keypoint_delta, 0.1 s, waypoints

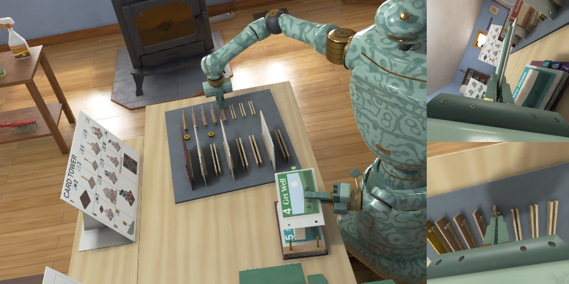R -166 1222 1541, 0 100 2, 99 0 15, 3. L 107 1145 947, -97 1 24, 5 98 17, 6. Base. Camera 1257, -11 67 73, 99 16 0

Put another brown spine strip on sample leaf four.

R500435494505500500496500499 L500499500499494498500506501 B500500500
